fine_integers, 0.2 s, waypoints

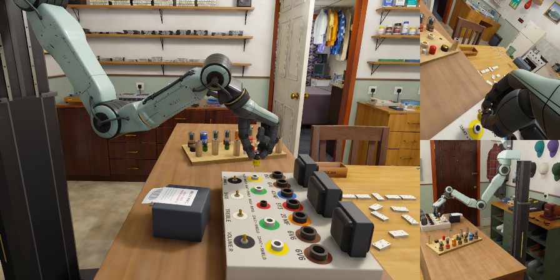R 691 132 130, 4 4 -100, 69 72 6, 11, tips 20 41 148, 31 72 149, 8 71 149, -14 51 67. Base. Camera 863 -609 388, -38 88 -29, 92 40 1
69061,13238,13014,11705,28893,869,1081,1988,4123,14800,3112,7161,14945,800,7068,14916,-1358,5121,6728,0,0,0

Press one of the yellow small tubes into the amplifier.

69220,11637,12011,11706,28898,786,0,2076,5309,14444,2984,6563,14763,771,6558,14667,-1356,5125,6720,3,0,5
